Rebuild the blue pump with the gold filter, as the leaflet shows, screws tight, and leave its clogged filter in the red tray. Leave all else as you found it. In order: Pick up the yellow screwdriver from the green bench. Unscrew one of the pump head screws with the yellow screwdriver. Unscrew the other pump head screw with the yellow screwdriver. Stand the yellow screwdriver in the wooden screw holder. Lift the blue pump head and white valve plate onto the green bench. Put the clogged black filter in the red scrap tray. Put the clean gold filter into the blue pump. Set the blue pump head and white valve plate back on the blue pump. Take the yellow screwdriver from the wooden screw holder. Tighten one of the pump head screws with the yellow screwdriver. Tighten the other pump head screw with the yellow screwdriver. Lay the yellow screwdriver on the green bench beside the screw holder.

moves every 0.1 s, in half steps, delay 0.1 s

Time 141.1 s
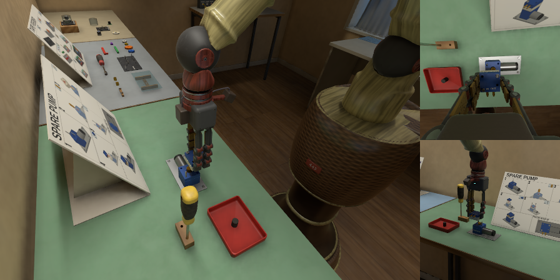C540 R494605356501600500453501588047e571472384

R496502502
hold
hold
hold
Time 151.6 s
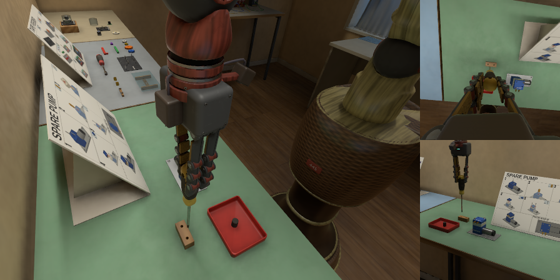C540 R496569315498600501430498572031e581464370

R503460558500412500500
R505462558502410498500
R505468556502410498500
R503476556502410500500
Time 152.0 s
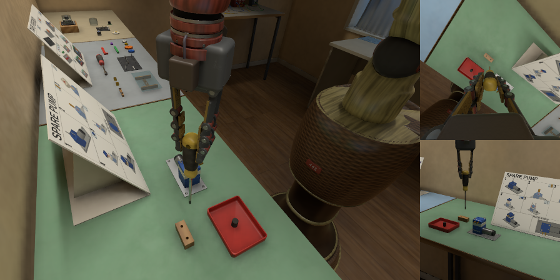C540 R496562326498600500402498518031e585459377

R503480556502410500500
R505484556502410500500
R505488554502410500500
R505496556502412500500
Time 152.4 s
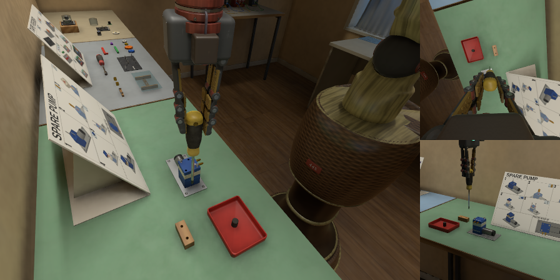C540 R496559337498600499410498457031e588456382

R505502554502412500500
R507506554502410498500
R507508552502412500500
R507508550500418500500
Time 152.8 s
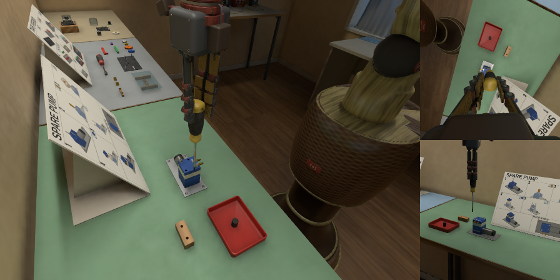C540 R497560347499600500451499413031e590454387

R505506538500436500500
R503500526500456500500
R504500514502478500500
hold
